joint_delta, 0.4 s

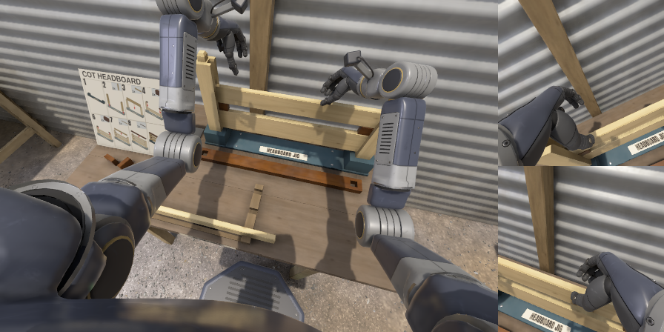R joints 5 50 -12 82 26 -79 22, 650 -79 993, 14 47 -87, 99 0 16, 31, tips 15 24 124, 22 70 125, 4 70 126, -13 71 122, -28 72 109. L joints 8 64 -4 76 19 -95 9, 656 191 1059, 11 -26 -96, -99 -2 -11, 64, tips 15 -7 124, 23 -86 125, 6 -87 125, -10 -40 66, -21 -39 60. Torso joints 531. Base. Camera 103 18 1379, 53 14 -84, 25 -97 0

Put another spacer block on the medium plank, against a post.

R499515502499501486504500t500500500i500500500m500500500r500500500l500500500 L511680419360419432461463t502470496i499518499m500518498r500500498l500499498 B500500500
